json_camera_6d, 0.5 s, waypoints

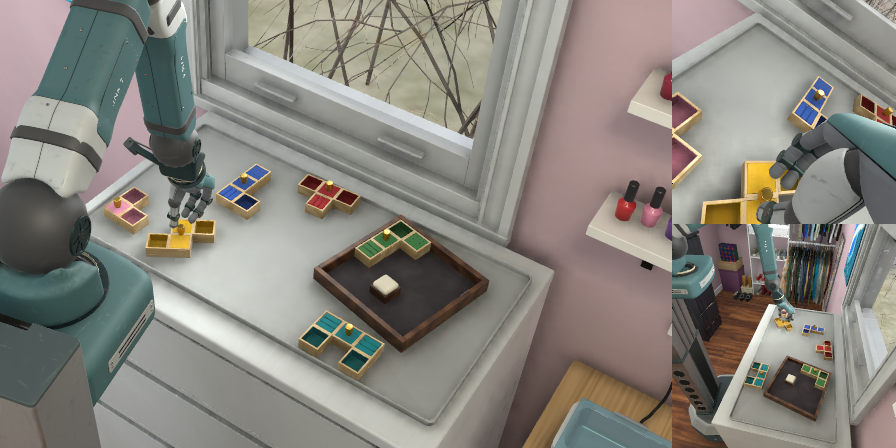R -275 -12 1670, -35 77 54, 53 -31 79, 24, tips 15 27 124, 23 66 125, 6 66 125. Base. Camera 1222, 6 -72 -69
{"arm": {"position": [-0.275, -0.012, 1.670], "rotation": [-0.771, -0.561, 0.302, 0.534, -0.311, 0.786], "gripper": 0.024, "thumb": [0.015, 0.027, 0.124], "index": [0.023, 0.066, 0.125], "middle": [0.006, 0.066, 0.125]}, "base": [0.000, 0.000, 0.000]}

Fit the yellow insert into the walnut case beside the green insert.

{"arm": {"position": [-0.278, -0.019, 1.674], "rotation": [-0.979, -0.171, 0.109, 0.172, -0.414, 0.894], "gripper": 0.024, "thumb": [0.015, 0.027, 0.124], "index": [0.023, 0.067, 0.126], "middle": [0.006, 0.066, 0.125]}, "base": [0.000, 0.000, -0.001]}
